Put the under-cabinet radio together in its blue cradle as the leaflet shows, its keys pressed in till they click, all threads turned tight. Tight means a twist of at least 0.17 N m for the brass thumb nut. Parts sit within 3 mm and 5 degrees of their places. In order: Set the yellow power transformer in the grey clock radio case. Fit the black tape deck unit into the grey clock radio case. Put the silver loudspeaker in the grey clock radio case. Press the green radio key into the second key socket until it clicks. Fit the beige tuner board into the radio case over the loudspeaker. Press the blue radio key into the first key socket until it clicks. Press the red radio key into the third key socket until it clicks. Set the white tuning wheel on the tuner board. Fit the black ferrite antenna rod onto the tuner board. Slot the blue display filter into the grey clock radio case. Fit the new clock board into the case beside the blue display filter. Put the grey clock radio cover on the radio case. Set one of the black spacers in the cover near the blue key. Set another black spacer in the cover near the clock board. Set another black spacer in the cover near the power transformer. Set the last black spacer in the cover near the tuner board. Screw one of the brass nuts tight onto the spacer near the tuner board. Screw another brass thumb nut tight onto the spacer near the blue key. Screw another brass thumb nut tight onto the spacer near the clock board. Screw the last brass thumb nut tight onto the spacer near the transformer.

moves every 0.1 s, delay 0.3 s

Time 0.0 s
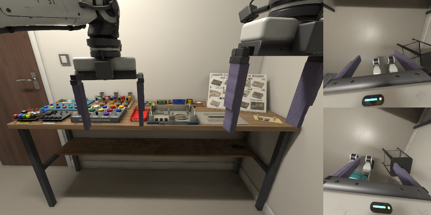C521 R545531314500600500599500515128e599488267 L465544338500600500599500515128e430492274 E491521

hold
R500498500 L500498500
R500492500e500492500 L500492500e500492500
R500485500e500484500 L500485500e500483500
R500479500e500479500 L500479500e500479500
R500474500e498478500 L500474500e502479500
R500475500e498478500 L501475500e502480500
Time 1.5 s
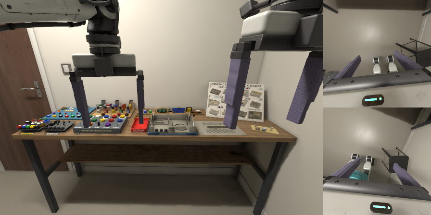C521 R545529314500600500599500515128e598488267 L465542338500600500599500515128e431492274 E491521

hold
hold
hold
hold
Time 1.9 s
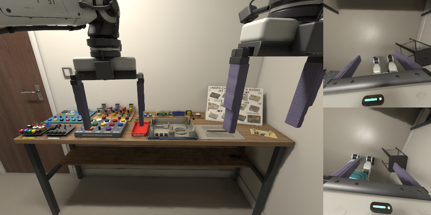C521 R545532314500600500599500515128e599489267 L465544338500600500599500515128e430492274 E491521

hold
L500500500 B505500497
B513500493
B523500489
B531500484
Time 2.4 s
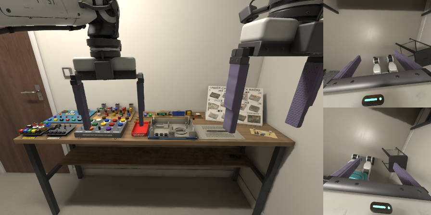C521 R545531314500600500599500515128e599488268 L465544338500600500599500515128e430492274 E491521

B539499480
L501500501 B546499477
B552499473
B557498470
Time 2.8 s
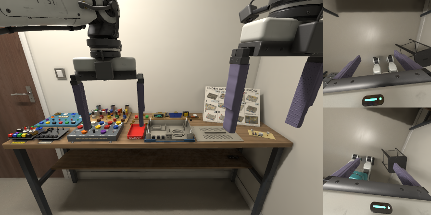C521 R545531314500600500599500515128e599489269 L465544338500600500599500515128e430492277 E491521

R500500500 B561498468
R501500500 B564498467
B567498465
B568498465
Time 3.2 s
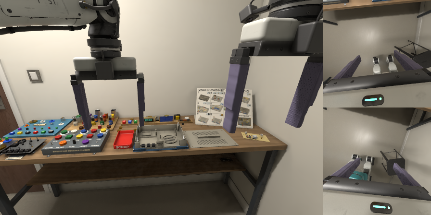C521 R545531314500600500599500515128e599489267 L465544339500600500599500515128e430492274 E491521

B568498465
B567497465
B565497466
B561498468
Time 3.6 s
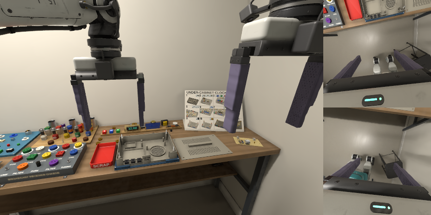C521 R545531314500600500599500515128e599489270 L465544338500600500599500515128e431492278 E491521

B557499471
B551499473
B545499476
B538499480
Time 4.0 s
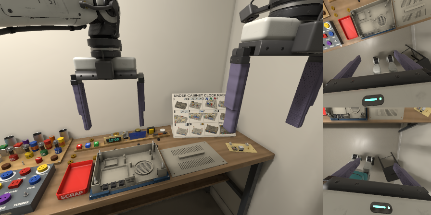C521 R545531314500600500599500515128e599488269 L465544338500600500599500515128e430492277 E491521

B531500484
R499500499 B522500489
B513500493
L500499498 B506500498
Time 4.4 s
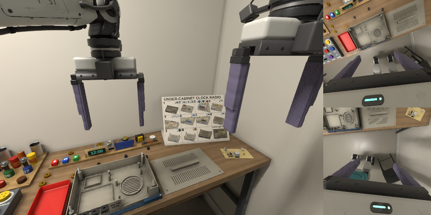C521 R545531314500600500599500515128e599488268 L465544338500600500599500515128e430492275 E491521

B508500505
B520500514
B535501524
L498503504 B547501531
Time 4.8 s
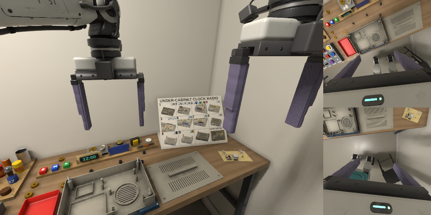C521 R545531314500600500599500515128e598489269 L465544338500600500599500515128e430492274 E491521

B555502537
R499500501 B558502539
L499500500 B557502539
B553502536
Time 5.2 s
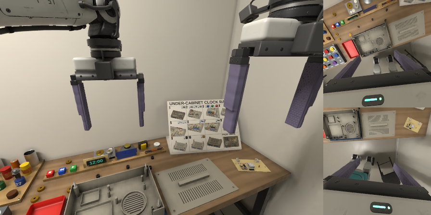C521 R545531314500600500599500515128e597488272 L465544338500600500599500515128e428492276 E491521

B545501531
R500499498 B533501524
B520501514
R501498497 L502498498
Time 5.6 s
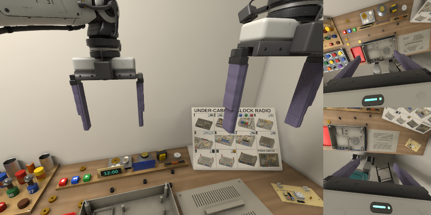C521 R545532314500600500599500515128e598488270 L465544338500600500599500515128e429492275 E491521

hold
L501499498
hold
hold
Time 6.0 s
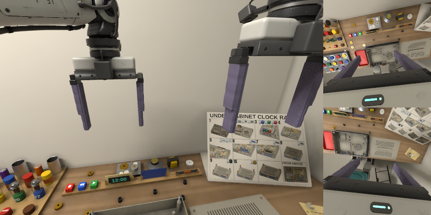C521 R545531314500600500599500515128e599488267 L465544338500600500599500515128e430492273 E491521

hold
hold
hold
E499512
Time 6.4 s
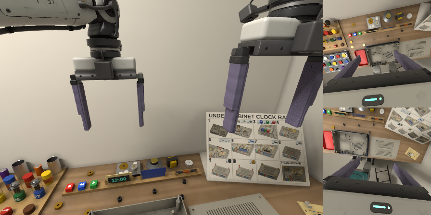C521 R545531314500600500599500515128e599488267 L465544338500600500599500515128e430492273 E491521

E498539
E497572
E496597
E496606
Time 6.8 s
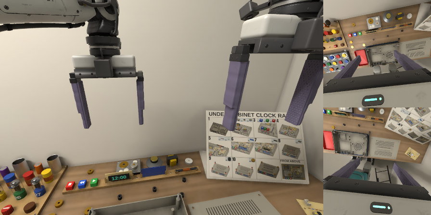C522 R545531314500600500599500515128e599488268 L465543338500600500599500515128e430492274 E491522

E496595
E498566
hold
hold
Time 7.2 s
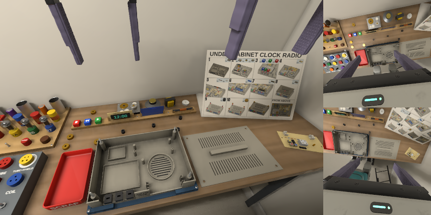C548 R543523319500600500599500517128e598480274 L462536341500600500598500517128e429484276 E490548

hold
hold
hold
hold
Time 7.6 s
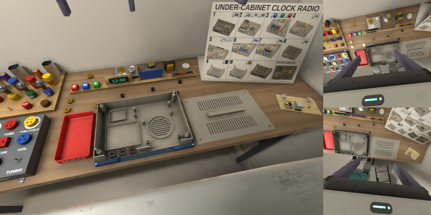C555 R542521320500600500598500517128e598478276 L462534343500600500598500518128e429482277 E490555

R496507508501500500460e500505508 L499508506501500500500
R492514517502499501460e499509516 L497517514502500500500
R488523527503498501460 L495528523503499501500
R484528534504498501500 L495535528505499501500
R482531537505498502460 L495538530505499501500e496522516
R481532538505498502474 L494539532505499501500
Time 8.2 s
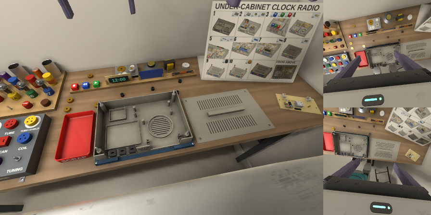C555 R541524324500600501598500518128e597480279 L461537346500600502598500518128e428484278 E490555

R482532539506498502500 L494540533506499501500
R482532539506498502500e485508518 L494540533506500501500
R482532538506498502500 L494539532506500501500e502529515
R481532538506498501500 L494539532506499501500
